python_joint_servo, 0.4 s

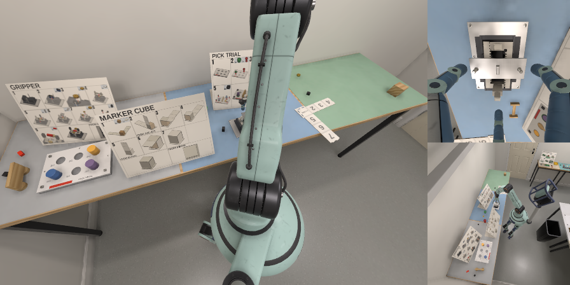R joints 78 34 110 14 35 -13, 79 -462 78, 0 0 -100, 25 -97 0, 123, tips 0 -69 147, 60 35 146, -60 35 147. Torso joints 274. Base. Head -63 57. Camera 4 148 708, 25 -48 -84, -89 -46 0
arm.servo_j([1.353, 0.602, 1.924, 0.244, 0.604, -0.235])
arm.gripper.move(0.123)
arm.move_thumb(0.000, -0.069, 0.147)
arm.move_index(0.060, 0.035, 0.146)
arm.move_middle(-0.060, 0.035, 0.147)
torso.move(0.274)
base.move(0.000, 0.000, 0.000)
head.move(-1.098, 1.000)

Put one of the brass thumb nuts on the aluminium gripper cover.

arm.servo_j([1.293, 0.486, 1.942, 0.257, 0.582, -0.416])
arm.gripper.move(0.090)
arm.move_thumb(0.000, -0.057, 0.147)
arm.move_index(0.041, 0.024, 0.146)
arm.move_middle(-0.043, 0.025, 0.147)
head.move(-1.096, 1.000)
